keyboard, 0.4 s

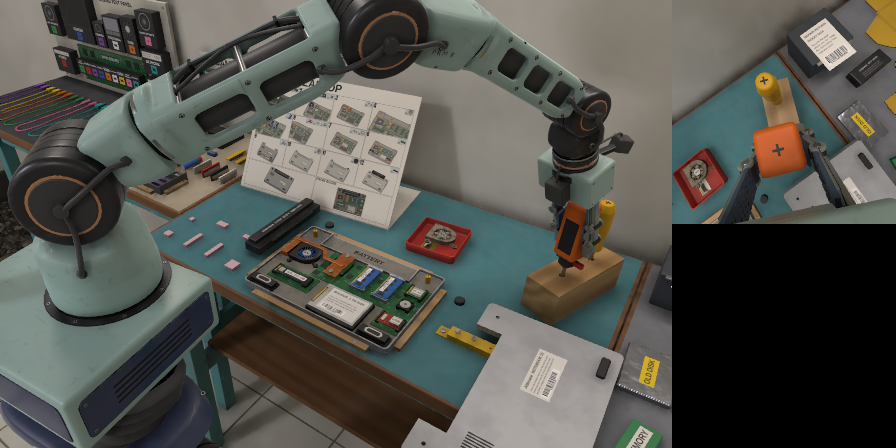R 405 555 762, 29 94 19, 55 0 -83, 41. Base. Camera 709, -1 56 83, 100 2 0

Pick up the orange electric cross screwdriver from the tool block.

> r5 x10
